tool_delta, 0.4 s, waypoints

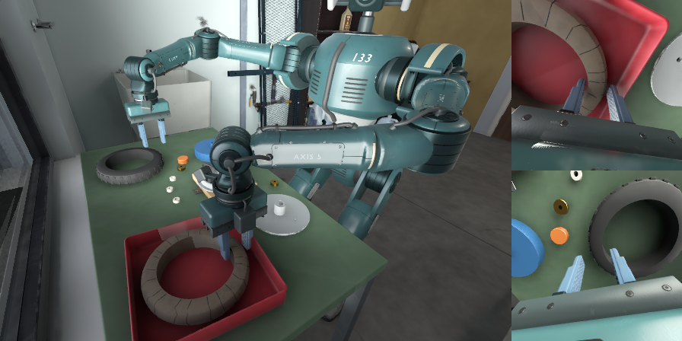R -304 332 715, 0 100 1, -82 1 -57, 43. L -26 381 342, 2 100 -1, 82 -1 57, 36. Base. Camera 412, 2 52 86, 100 -3 0

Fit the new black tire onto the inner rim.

R500500500500500502500 L500500487502500500500 B500500500
